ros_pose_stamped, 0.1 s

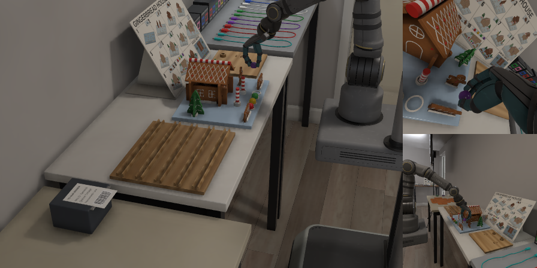R 428 -137 933, -12 5 -99, 92 -37 -13, 17, tips 13 24 105, 18 54 105, 4 54 105. Base. Camera 104 1679 1734, 24 -83 -51, -96 -26 -2
pose: {position: {x: 0.4284, y: -0.1370, z: 0.9327}, orientation: {x: -0.828, y: -0.558, z: 0.035, w: 0.053}}
gripper: {position: 0.0172}
thumb: {thumb_x: 0.0129, thumb_y: 0.0240, thumb_z: 0.1047}
index: {index_x: 0.0181, index_y: 0.0540, index_z: 0.1049}
middle: {middle_x: 0.0037, middle_y: 0.0536, middle_z: 0.1052}
base: {forward: 0.0000, left: 0.0000, turn_left: 0.000}

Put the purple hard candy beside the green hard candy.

pose: {position: {x: 0.4157, y: -0.0979, z: 0.9276}, orientation: {x: -0.849, y: -0.525, z: 0.033, w: 0.054}}
gripper: {position: 0.0024}
thumb: {thumb_x: 0.0135, thumb_y: 0.0284, thumb_z: 0.1039}
index: {index_x: 0.0179, index_y: 0.0515, index_z: 0.1044}
middle: {middle_x: 0.0039, middle_y: 0.0519, middle_z: 0.1046}
